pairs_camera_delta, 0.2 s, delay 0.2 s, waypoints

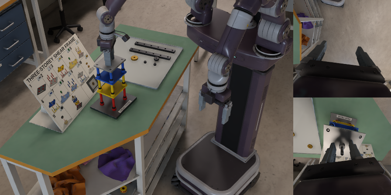R -168 -172 1726, 1 76 64, -16 64 -75, 42. L 247 58 1402, 2 76 65, 71 44 -55, 94. Base. Camera 2031, -2 -76 -65

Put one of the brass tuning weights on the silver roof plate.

R: position x=+0 y=-5 z=-4 rotation rx=+0.0 ry=+0.2 rz=-0.2 | L: position x=+0 y=-1 z=+0 rotation rx=+0.0 ry=+0.0 rz=+0.1 | base forward=+0 left=+0 turn_left=+0.0
